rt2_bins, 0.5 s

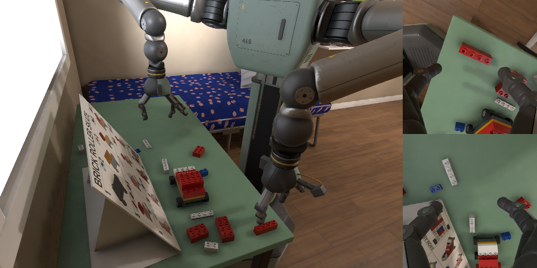R 384 -251 136, 1 -1 -100, -83 55 -1, 75, tips 0 -48 145, 23 103 129, 0 45 146, -23 99 132. L 472 253 79, -5 1 -100, 99 -16 -5, 77, tips 0 49 145, 23 -103 129, 0 -46 146, -23 -103 129. Base. Camera 927 355 530, -70 -51 -50, -62 79 5

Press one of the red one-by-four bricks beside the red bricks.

0 128 128 128 128 128 128 102 128 128 128 128 128 128 128 128 128 128 128 128 129 128 115 128 129 63 99 128 128 128 128 128 128 128 128 128 128 128 128 128 128 128
